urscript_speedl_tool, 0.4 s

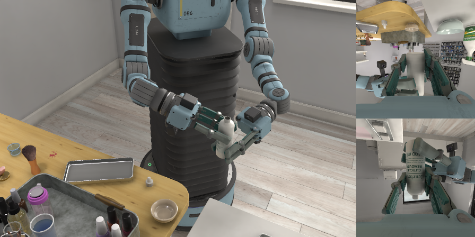R 119 531 684, 89 34 -28, 30 0 95, 38. L 120 587 684, -74 26 -62, 65 0 -76, 38. Camera 721, 0 58 81, 100 0 0

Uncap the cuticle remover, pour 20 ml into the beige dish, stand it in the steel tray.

speedl(in_tool([0.000, 0.000, 0.000, 0.00, 0.00, 0.00]), a=5) # right
rq_move(200) # right
speedl(in_tool([-0.002, -0.001, 0.002, 0.00, 0.00, 0.00]), a=5) # left
rq_move(137) # left
